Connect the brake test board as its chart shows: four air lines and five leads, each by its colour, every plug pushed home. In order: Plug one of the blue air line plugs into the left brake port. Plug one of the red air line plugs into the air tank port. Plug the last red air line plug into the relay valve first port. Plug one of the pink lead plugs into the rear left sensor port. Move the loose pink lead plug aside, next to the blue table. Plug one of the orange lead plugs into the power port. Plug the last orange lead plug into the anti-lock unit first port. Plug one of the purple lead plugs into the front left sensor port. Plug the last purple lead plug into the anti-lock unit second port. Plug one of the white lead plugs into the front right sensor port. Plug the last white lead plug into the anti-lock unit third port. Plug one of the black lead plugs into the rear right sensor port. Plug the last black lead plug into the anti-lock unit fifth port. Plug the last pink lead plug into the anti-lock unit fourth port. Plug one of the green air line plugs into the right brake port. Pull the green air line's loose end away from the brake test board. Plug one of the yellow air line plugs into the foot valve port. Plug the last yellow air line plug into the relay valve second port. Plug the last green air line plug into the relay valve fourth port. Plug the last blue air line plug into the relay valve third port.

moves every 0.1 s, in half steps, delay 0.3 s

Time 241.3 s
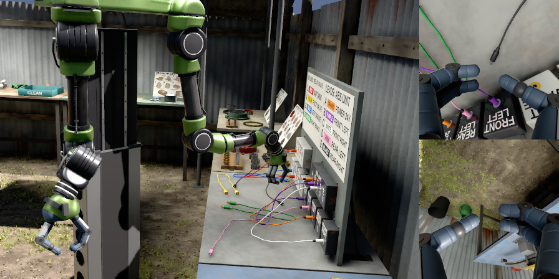C513 R414639513515596478583500555025t500479630i512520631m488520631e394601616 L587664731508599490575501567025t500521630i512480630m488480631e494601684

hold
hold
hold
hold
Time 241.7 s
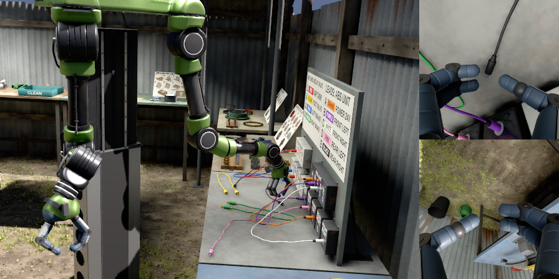C513 R414639513515596478583500555025t500479630i512520631m488520631e394601616 L590677731507599490579500562025t500521630i512480630m488480631e498600686

hold
L498498499
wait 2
L500518500500498500500
L499536502500496500500
L501552503
L499552502501496498500
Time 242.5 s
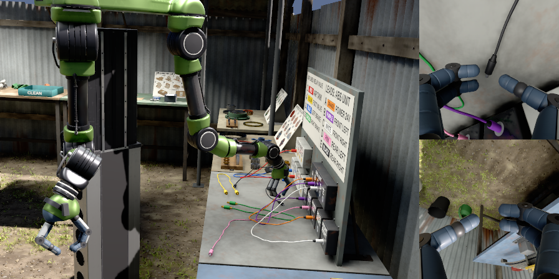C513 R414639513515596478583500555025t500479630i512520631m488520631e394601616 L590677730508599490579500562025t500521630i512480630m488480631e497600686

L499536502
hold
hold
hold
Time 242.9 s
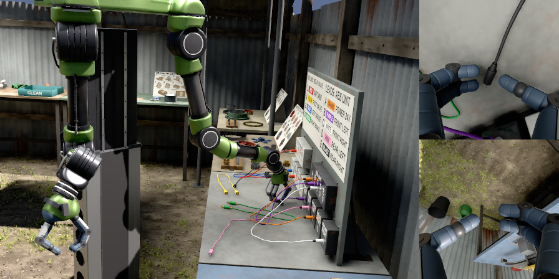C513 R414639513515596478583500555025t500479630i512520631m488520631e394601616 L590684731508599491577500563025t500521630i512480630m488480631e500600687

Lt500496500i500504500m500504500
Lt500495500i500505500m500505500
Lt500495500m500505500
Lt500495500i500505500m500505500
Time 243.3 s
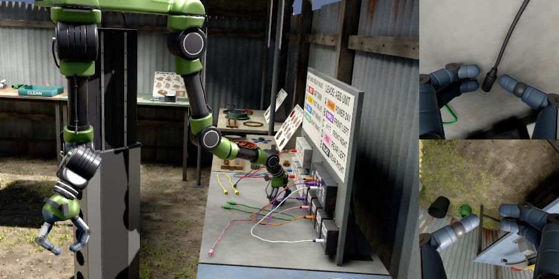C513 R413639513515596478583500555025t500479630i512520631m488520631e394601616 L590687731509599491577499564024t500521629i512480630m488480631e501599687

Lt500495500i500505500m500505500
Lt500501500i500505500m500501500
Lt500502500i500505500
Li500505500
